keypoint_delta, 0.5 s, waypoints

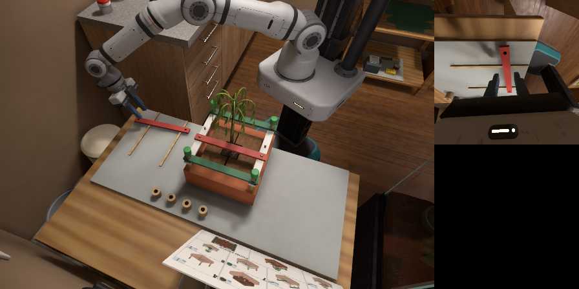R -305 715 660, 41 90 -12, 28 0 96, 32. Camera 797, -1 82 57, 100 1 0

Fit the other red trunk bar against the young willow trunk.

R501550500
